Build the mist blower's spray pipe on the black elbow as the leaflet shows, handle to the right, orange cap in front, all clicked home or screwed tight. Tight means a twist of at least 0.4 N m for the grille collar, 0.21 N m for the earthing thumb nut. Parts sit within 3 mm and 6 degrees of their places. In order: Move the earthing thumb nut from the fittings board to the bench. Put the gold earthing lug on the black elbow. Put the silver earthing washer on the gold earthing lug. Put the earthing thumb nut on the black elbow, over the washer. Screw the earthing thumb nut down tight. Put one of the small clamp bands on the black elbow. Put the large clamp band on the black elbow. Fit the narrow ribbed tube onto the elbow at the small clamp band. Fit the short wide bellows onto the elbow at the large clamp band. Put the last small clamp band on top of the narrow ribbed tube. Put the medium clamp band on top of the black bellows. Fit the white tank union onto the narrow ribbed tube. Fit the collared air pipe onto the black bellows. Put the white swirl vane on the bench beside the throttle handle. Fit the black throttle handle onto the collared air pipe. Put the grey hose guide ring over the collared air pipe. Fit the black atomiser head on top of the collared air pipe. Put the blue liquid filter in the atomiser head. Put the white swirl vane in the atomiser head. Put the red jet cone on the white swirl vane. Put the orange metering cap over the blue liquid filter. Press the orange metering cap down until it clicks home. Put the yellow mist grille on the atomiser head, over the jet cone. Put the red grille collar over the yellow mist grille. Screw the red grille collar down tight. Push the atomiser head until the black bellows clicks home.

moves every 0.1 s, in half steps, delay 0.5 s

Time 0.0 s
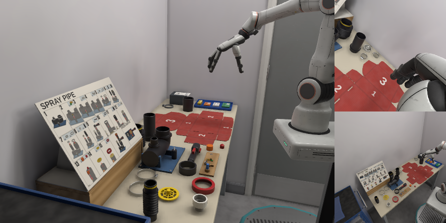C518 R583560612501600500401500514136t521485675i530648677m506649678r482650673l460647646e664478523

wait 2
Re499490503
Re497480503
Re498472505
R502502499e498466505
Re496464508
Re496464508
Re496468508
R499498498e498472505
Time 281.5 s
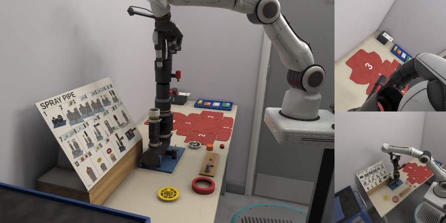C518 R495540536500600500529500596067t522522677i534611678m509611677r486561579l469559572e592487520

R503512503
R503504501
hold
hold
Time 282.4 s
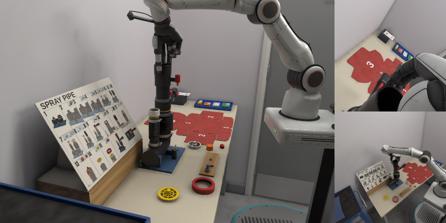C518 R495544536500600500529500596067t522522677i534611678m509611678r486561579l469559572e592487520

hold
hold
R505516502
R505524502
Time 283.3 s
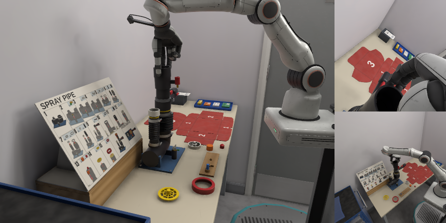C518 R494548536499600500529500596067t524522677i534610678m509609677r486561579l469559572e592487520

R501552502
R500554500
hold
hold
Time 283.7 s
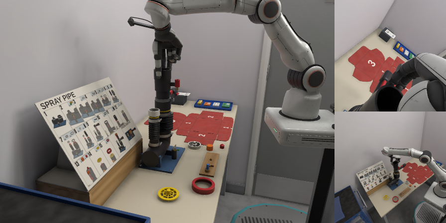C518 R495550536499600500529500596067t523522677i533610678m508610677r486561579l469559572e592487520

R500540500
R500530500
R500518500
R501510502
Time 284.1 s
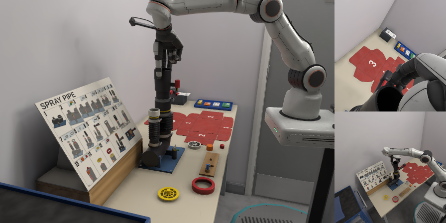C518 R495550536497600500529501596067t523521676i533610677m508609676r486561579l469559572e593486521

R501508502
hold
hold
R503510501t501524497i499488499m500489498
Rt501500500i500499500m500499500
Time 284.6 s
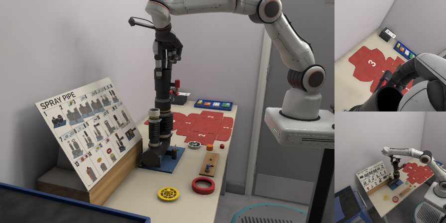C518 R495550536499600500529501596067t523522676i533610678m508609677r486561579l469559572e592487521

Rt500499500i500501500m500501500
Rt500499500i500502500m500502500
Rt500499500i500502500m500502500
Rt500498500i500502500m500502500
Rt499492500i500508500m500509500r500498505l501498504
R503498501t499493500i500508500m500509500l500498505
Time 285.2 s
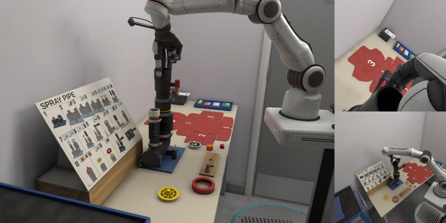C518 R495550536499600500529500596068t523520677i533611678m508610677r486561579l469559572e592487520

Rt499496500i500505500m501505500r500496506l501497505
Rr500498507l501499506
R503490501r500499506l501499505
R503474503m500500501r500501505l500500505
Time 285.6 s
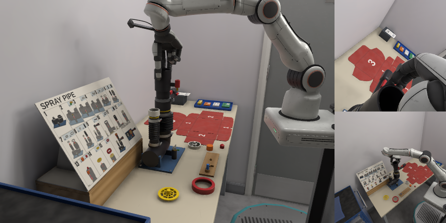C518 R495551536500600500529500596074t523518677i534613678m508613677r486561579l469559572e592487520

R503458503r500500503
R503446503t500501500r500500503l501500502
R503446501l501500501
R503458501
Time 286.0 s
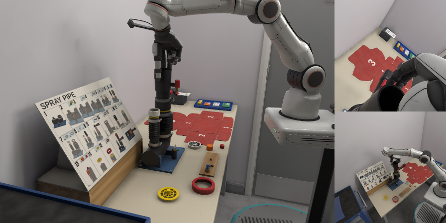C518 R495551536500600500529500596087t522512677i534620678m509621677r486557587l470556579e592487520

R501474502
R503488501
hold
hold
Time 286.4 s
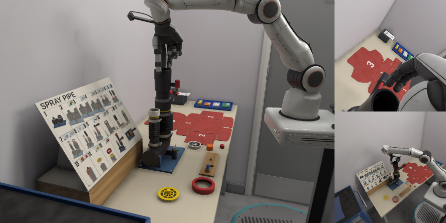C518 R495543536500600500529500596087t522512677i534621678m509621678r486557593l470556584e592487520

hold
R511484494t499506500i500494500m500494500
R525468480t499511500i500488500m500489500
R544462458502498499500t500512500i500488500m500488500
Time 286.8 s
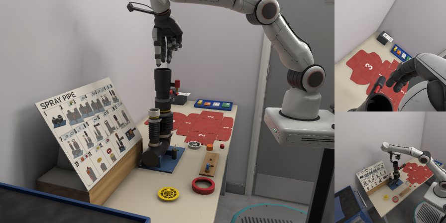C518 R495537536500600499529501596087t522512677i534620678m509621678r486557594l470556584e591488520

R561472439504498499500t500511500i500488500m500487500
R570510430504498499500t500509500i500488500m500487500
R570552434503498497500t500509500i500488500m500487500
R562582441503500497500t500509500i500488500m500487500
